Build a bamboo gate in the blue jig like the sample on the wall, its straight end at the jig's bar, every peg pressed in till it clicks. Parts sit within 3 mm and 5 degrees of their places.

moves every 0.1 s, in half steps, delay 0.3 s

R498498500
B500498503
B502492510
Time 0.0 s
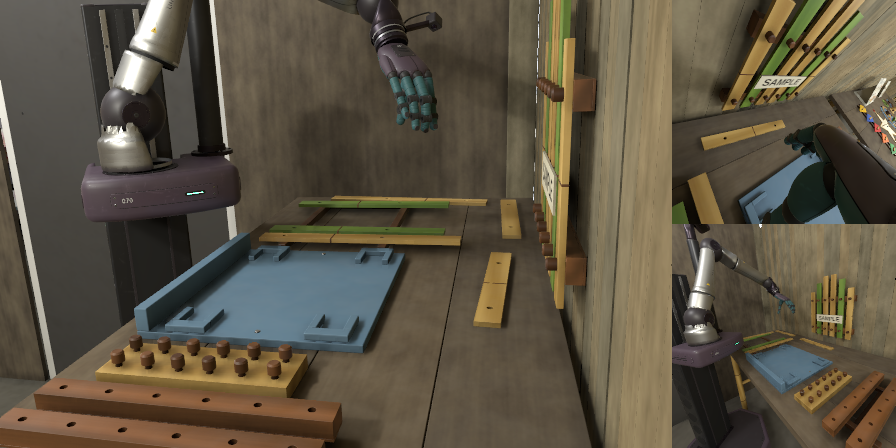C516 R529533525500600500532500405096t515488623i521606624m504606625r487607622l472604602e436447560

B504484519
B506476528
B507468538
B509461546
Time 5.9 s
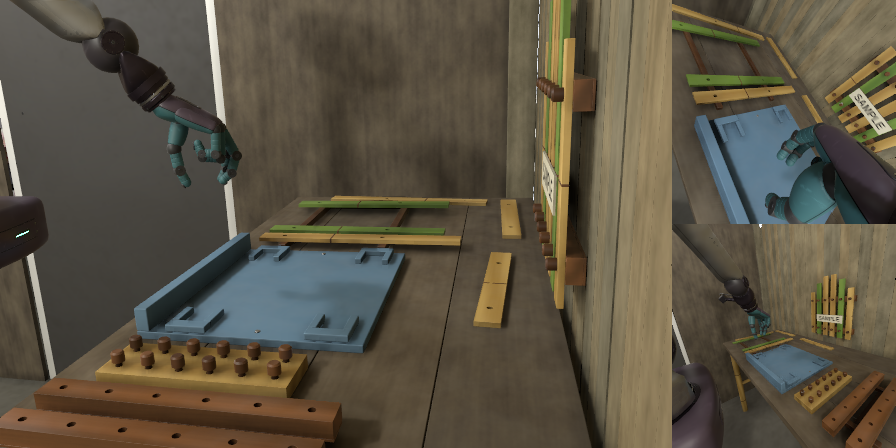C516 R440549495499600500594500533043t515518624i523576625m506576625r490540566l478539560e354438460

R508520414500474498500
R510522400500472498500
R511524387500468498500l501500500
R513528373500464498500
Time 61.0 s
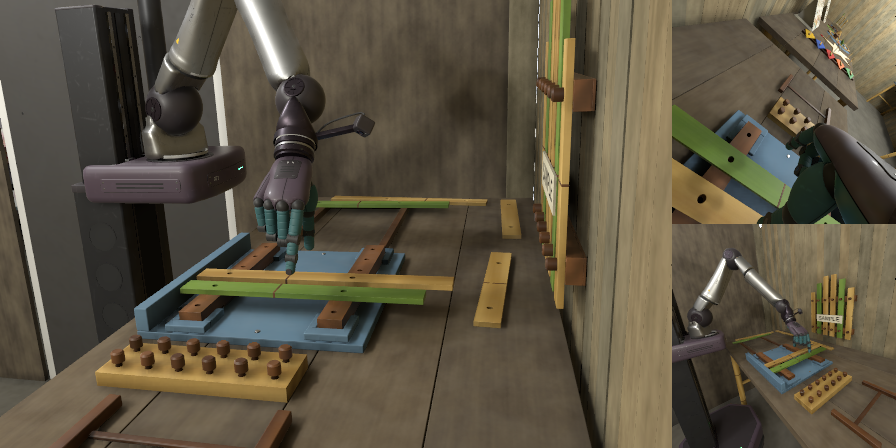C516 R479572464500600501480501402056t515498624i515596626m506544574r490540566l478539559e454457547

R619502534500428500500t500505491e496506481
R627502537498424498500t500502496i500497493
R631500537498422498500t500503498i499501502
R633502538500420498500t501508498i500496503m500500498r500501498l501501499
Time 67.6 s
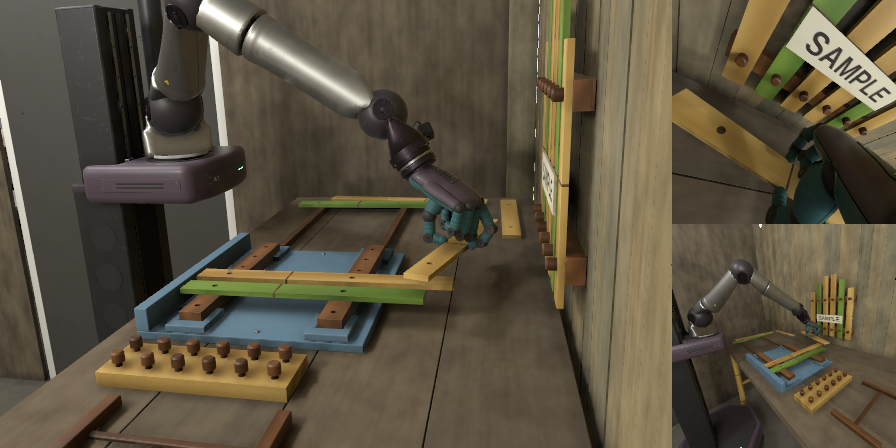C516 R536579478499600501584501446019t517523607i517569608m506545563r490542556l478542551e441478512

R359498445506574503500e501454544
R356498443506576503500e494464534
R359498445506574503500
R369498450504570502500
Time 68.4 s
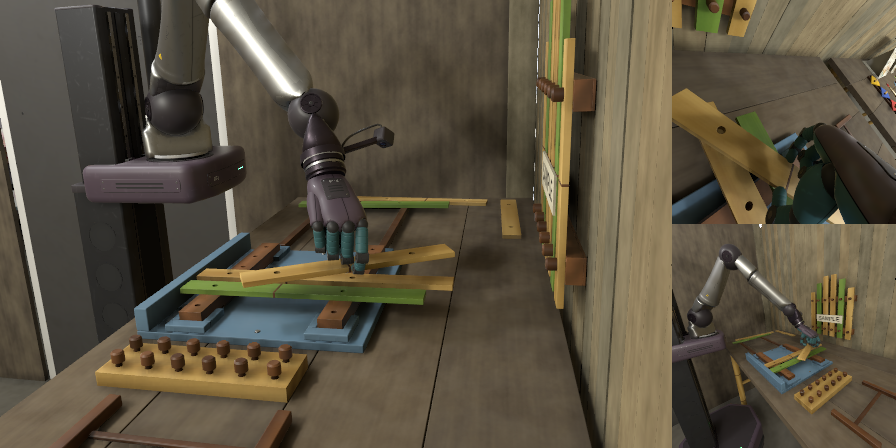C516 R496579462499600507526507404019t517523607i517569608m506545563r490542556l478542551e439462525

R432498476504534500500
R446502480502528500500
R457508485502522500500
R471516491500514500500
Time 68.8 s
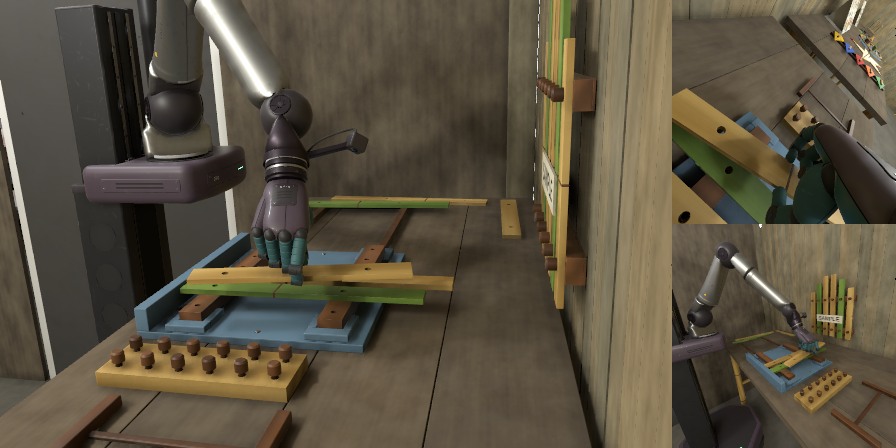C516 R477579455501599510491510401019t517523607i517569608m506545563r490542556l478542551e436461525

R482522496500508500500
R490522499500504500500
R496516502
R498508502
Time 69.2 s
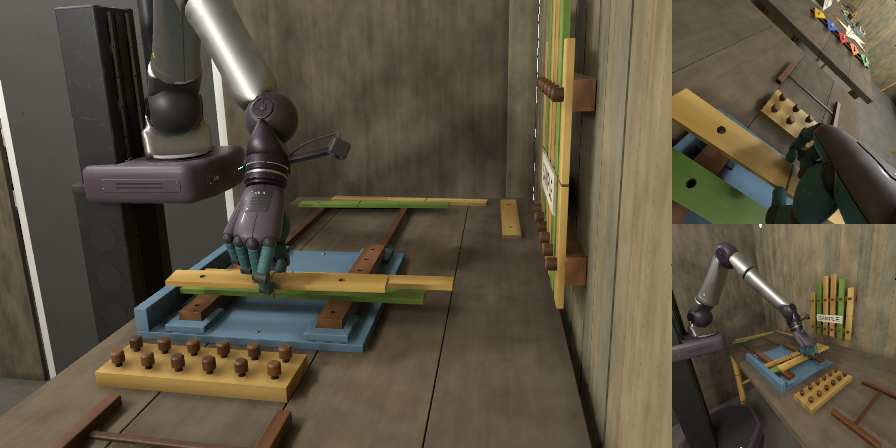C516 R469580451503599511477511403019t517523607i517569608m506545563r490542556l478542551e434462523

hold
hold
R500500502
hold
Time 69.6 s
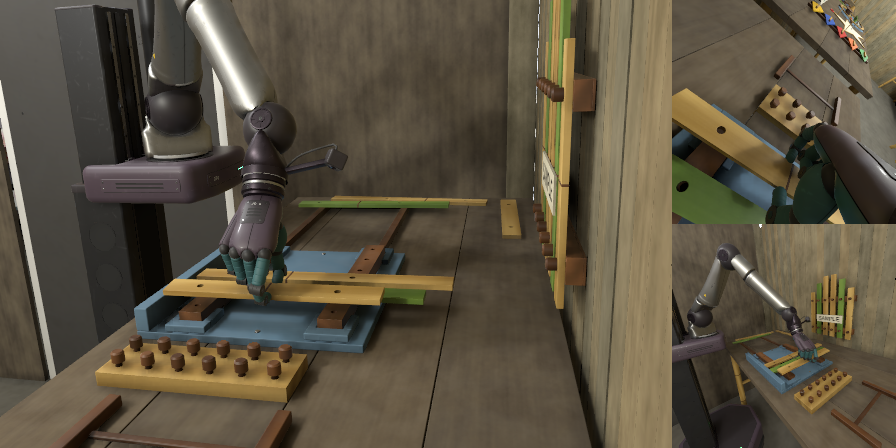C516 R468583451503599511475511404019t517523607i517569608m506545563r490542556l478542551e435464522

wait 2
R494504503
R488510503
R487514505500500502500
R492514503
R496514502
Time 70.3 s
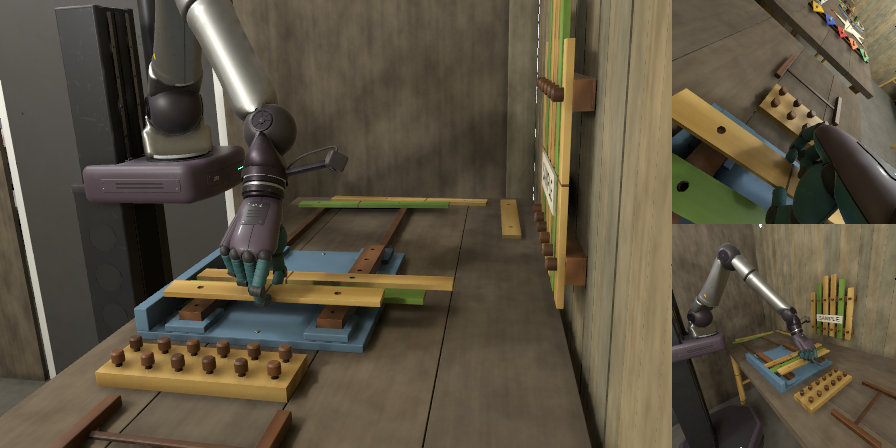C516 R468584451503599511475511404019t517523607i517569608m506545563r490542556l478542551e436464522

R498512502500500500500
R498508502e508506499
Re508502501
hold
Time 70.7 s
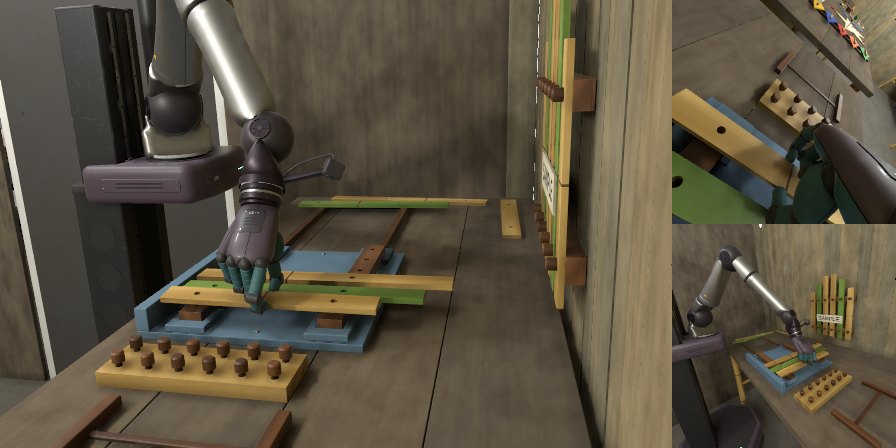C516 R467586452502599511475511404019t517523607i517569608m506545563r490542556l478542551e436465521

hold
hold
Rt501509497i501491497r500501500
Rt500503499i500497499
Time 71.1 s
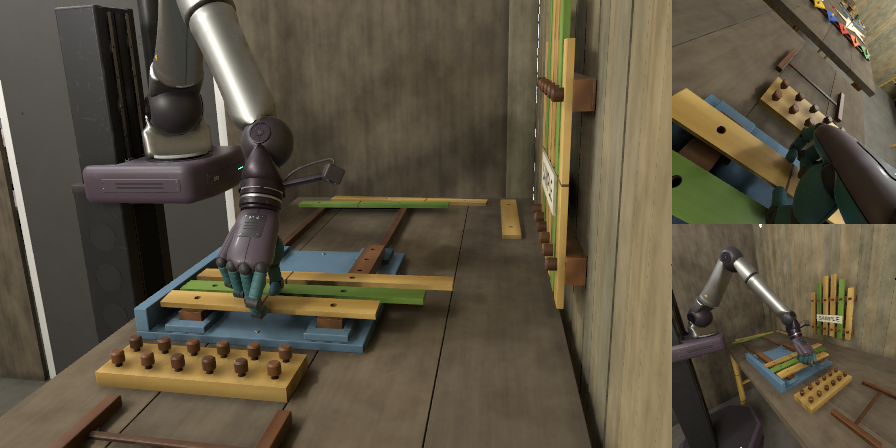C516 R467588451502599511475511404019t517523607i517569608m506545563r490542556l478542551e438466521

Rt500499500i500501500r500499500
Rt499497500i500502500r500499500
hold
hold
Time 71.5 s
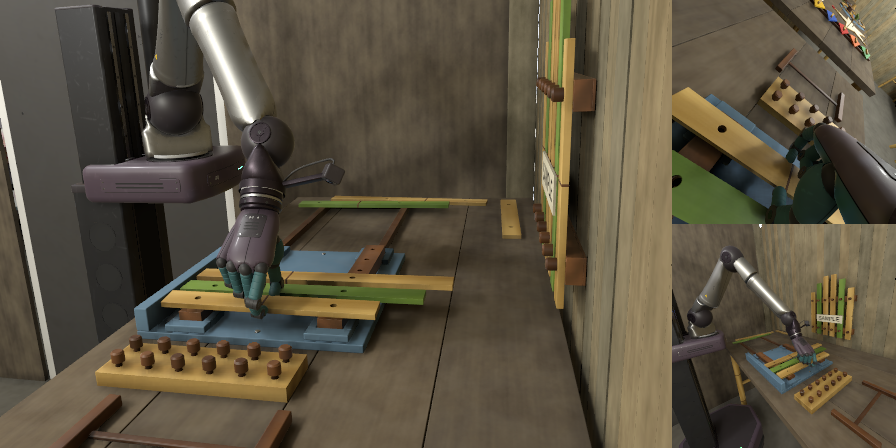C516 R467588451502599511475511404019t517523607i517569608m506545563r490543556l478542551e438466521

R498496502t500501500i500501500m500499503r500499502l500499501
R498484502m500499507r500499506l501497503
R498466502m500498507l501498505
R501446506m500499507
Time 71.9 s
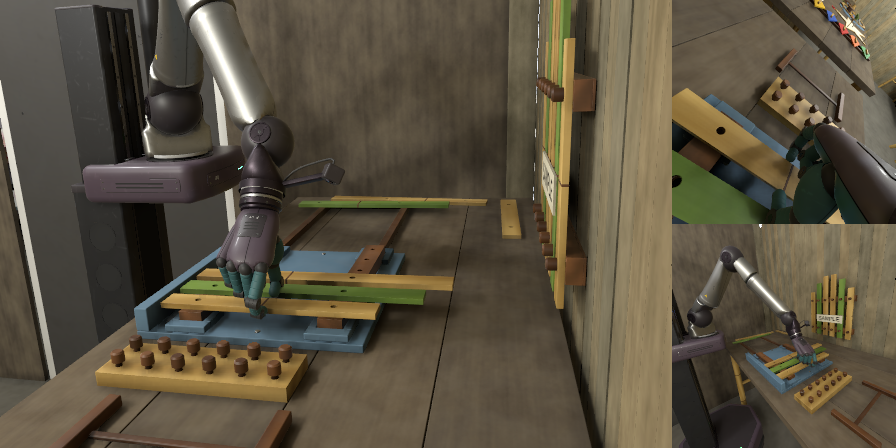C516 R467588451502599511475511404023t516520607i517571608m506545563r490542556l478542551e438466521

R504432515m500500505r500500502l500500502
R512436536r500500502l500500502
R519448559m500501502r500500502
R528470584500502500500r500500502l500500502
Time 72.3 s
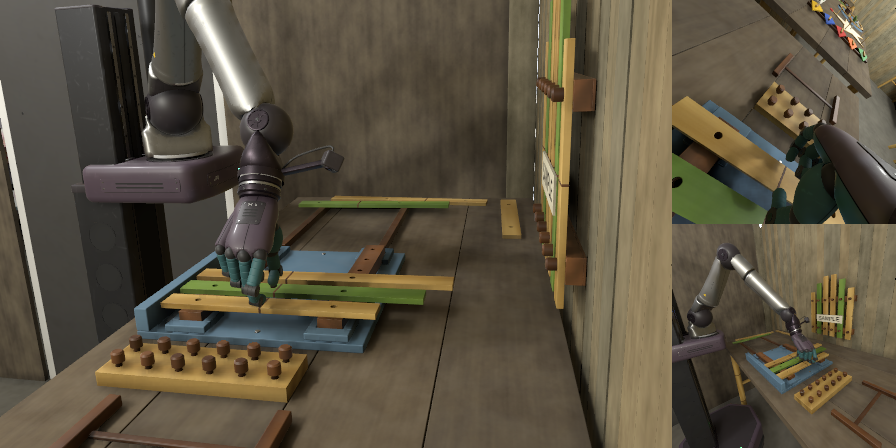C516 R467583452502599511475511404021t516521607i517572608m506543570r490541562l479539555e435463523

R537484601498502500500r500500502l500500502
R543494618e533470564
R546498626498502502500l500500502e534472568
R547498632
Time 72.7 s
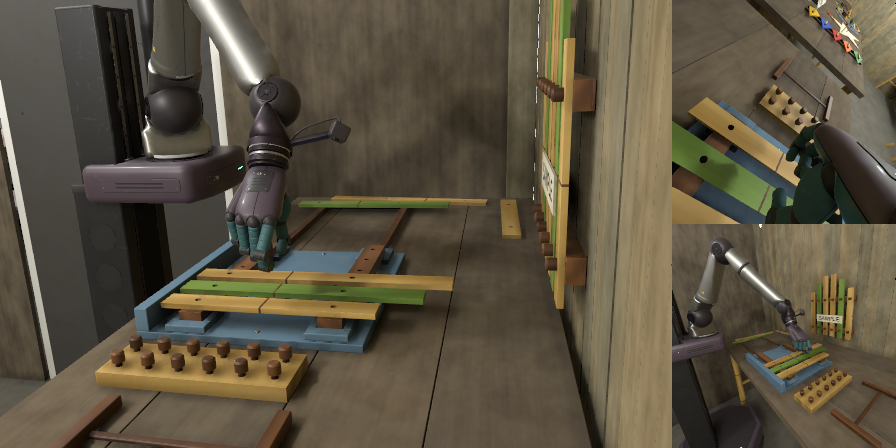C516 R470574462502599511475511404021t516521607i517572608m506544574r490541564l478539558e434457530

R549500635498502500500
R549498635498502500500
R549500635
R549500635500502500500
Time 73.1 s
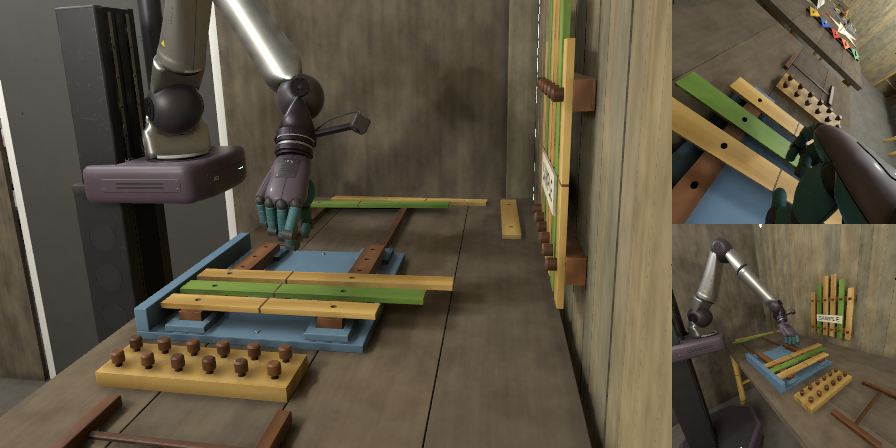C516 R477574480502600509474510404021t516521607i517572608m506544574r490541566l478539560e439452541

R547500634500502500500
R547498634498502502500
R547498634498502502500
R549500635
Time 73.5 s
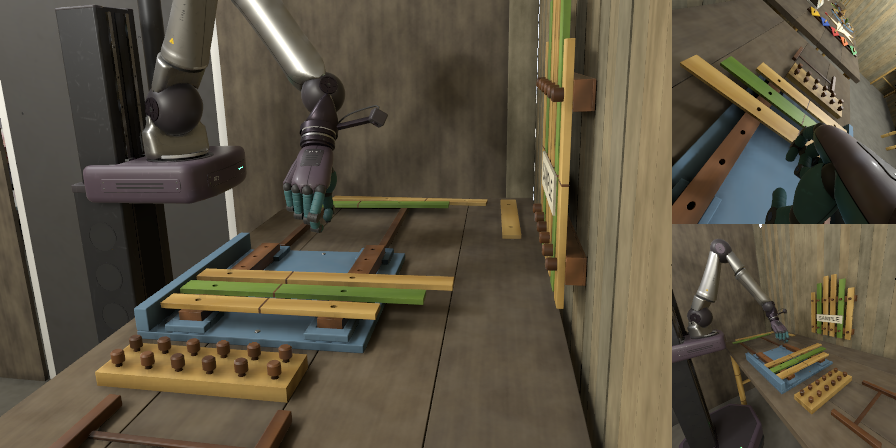C516 R487574505502600508472508404021t516521607i517572608m506544574r490541566l478539560e443449550

R549500635500502500500
R547500634500502500500
R549500635500504500500
R549500635498502500500e547516544
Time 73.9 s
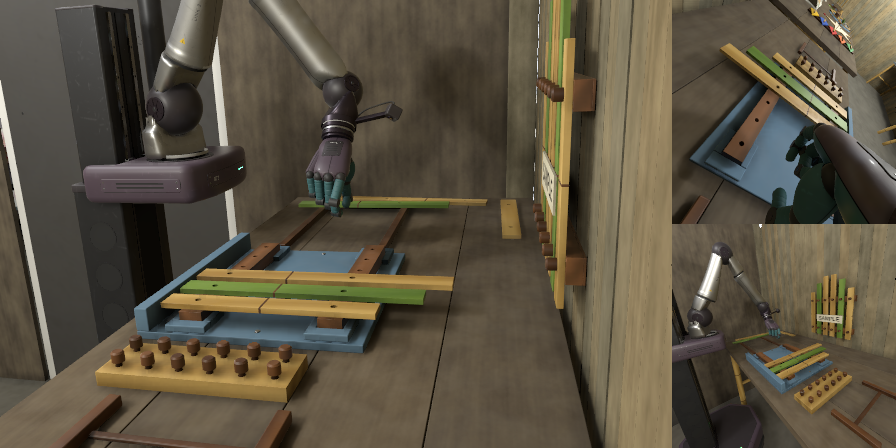C516 R494574525502600507471507404021t516521607i517572608m506544574r490541566l478539560e447449557

R549500635498502500500e549520546
R547498634e551524548
R547498632500502502500e551528546
R547498632500502502500
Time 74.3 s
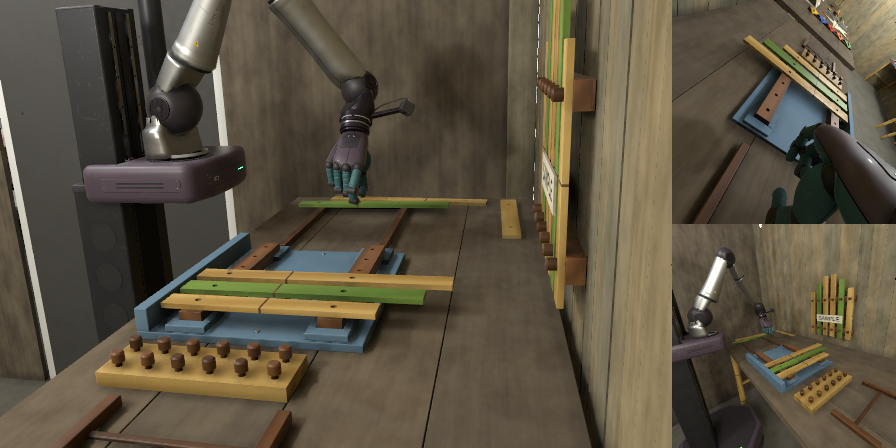C516 R504574550502600505470506405021t516521607i517572608m506544574r490541566l478539560e454451563

R547500632
R549500635498502500500
R549500633
R547500634498502500500
